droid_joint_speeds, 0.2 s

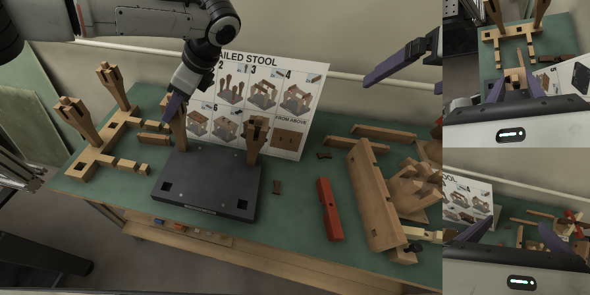R joints 69 69 -43 118 -112 95 47, 513 -361 311, 57 -7 -82, -13 -99 0, 128. L joints 105 7 -112 72 91 -98 -42, 545 147 198, 10 49 -87, 98 -21 0, 48. Torso joints 372. Base. Head 2 52. Camera 145 3 554, 62 2 -79, 3 -100 0

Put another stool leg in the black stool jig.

[0.01, -0.01, 0.00, -0.01, 0.01, 0.01, 0.00, 0.00, 0.02, -0.03, -0.10, -0.02, 0.06, 0.08, 0.00, 0.71, -0.005, 0.000, 0.000, 0.00, 0.00, 0.00]
